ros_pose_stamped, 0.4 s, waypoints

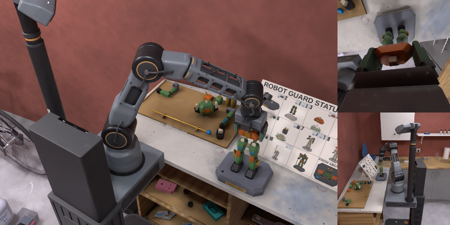R 306 -397 235, 18 1 -98, 3 -100 0, 81. Base. Camera -615 -714 1121, 62 45 -64, 56 -83 -4
pose: {position: {x: 0.3055, y: -0.3972, z: 0.2352}, orientation: {x: -0.996, y: -0.013, z: -0.090, w: 0.001}}
gripper: {position: 0.0812}
base: {forward: 0.0000, left: 0.0000, turn_left: 0.000}

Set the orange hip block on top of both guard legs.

pose: {position: {x: 0.3041, y: -0.4002, z: 0.2304}, orientation: {x: -0.996, y: -0.005, z: -0.090, w: -0.001}}
gripper: {position: 0.0705}
base: {forward: 0.0001, left: 0.0000, turn_left: 0.000}
